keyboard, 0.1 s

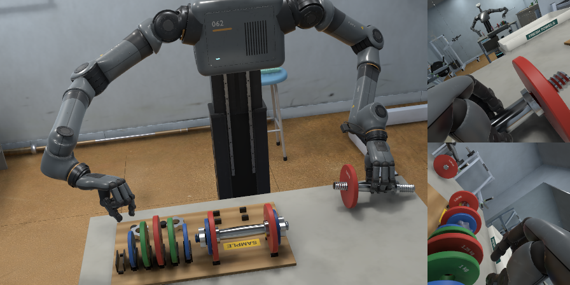R -299 761 1123, 35 86 -38, 89 -43 -16, 8, tips 17 29 123, 25 63 125, 6 44 75, -13 40 67. L 392 882 1344, -16 96 -25, -15 22 96, 24, tips 17 -26 124, 25 -65 125, 6 -66 124, -14 -67 122. Base. Camera 1775, -4 46 89, 100 9 0

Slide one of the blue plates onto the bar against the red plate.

R> a1 f8 w1 x1 L> f1 x15
